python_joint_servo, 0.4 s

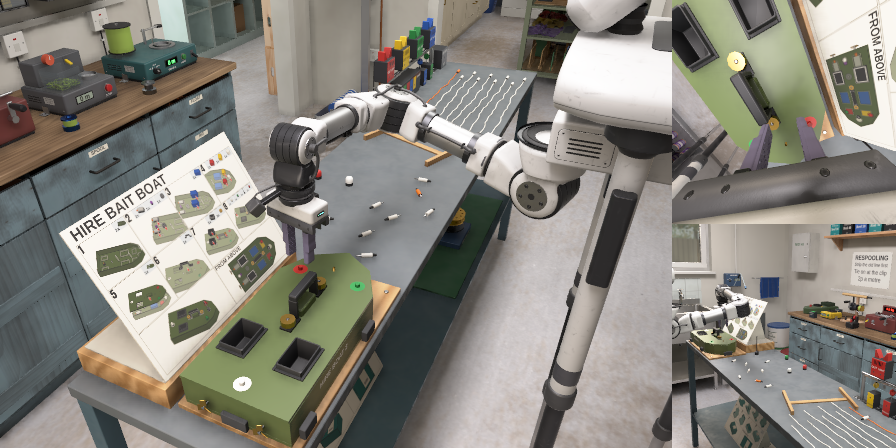R joints 16 102 -79 103 -76 98 12, 622 295 166, 0 0 -100, 98 -21 0, 35. Torso joints 630. Base. Camera 163 1028 790, 39 -74 -55, -89 -45 -2
arm.servo_j([0.272, 1.774, -1.372, 1.801, -1.322, 1.710, 0.205])
arm.gripper.move(0.035)
torso.move(0.630)
base.move(0.000, 0.000, 0.000)

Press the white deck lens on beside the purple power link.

arm.servo_j([0.566, 1.735, -1.359, 1.917, -1.335, 1.711, 0.022])
arm.gripper.move(0.038)
